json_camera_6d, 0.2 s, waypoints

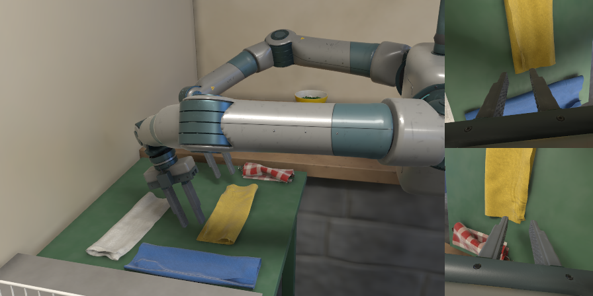R 7 76 1443, 38 88 28, -89 26 38, 40. L -79 189 1190, 37 89 27, 88 -24 -41, 40. Base. Camera 694, -4 -92 -39
{"right": {"position": [0.007, 0.076, 1.443], "rotation": [-0.263, 0.389, -0.883, -0.889, 0.258, 0.378], "gripper": 0.040}, "left": {"position": [-0.079, 0.189, 1.190], "rotation": [0.296, -0.388, 0.873, 0.880, -0.244, -0.407], "gripper": 0.040}, "base": [0.000, 0.000, 0.000]}

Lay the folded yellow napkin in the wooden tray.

{"right": {"position": [0.011, 0.069, 1.441], "rotation": [-0.126, 0.372, -0.920, -0.943, 0.244, 0.228], "gripper": 0.040}, "left": {"position": [-0.075, 0.183, 1.184], "rotation": [0.426, -0.397, 0.813, 0.853, -0.123, -0.507], "gripper": 0.040}, "base": [0.000, 0.000, 0.000]}
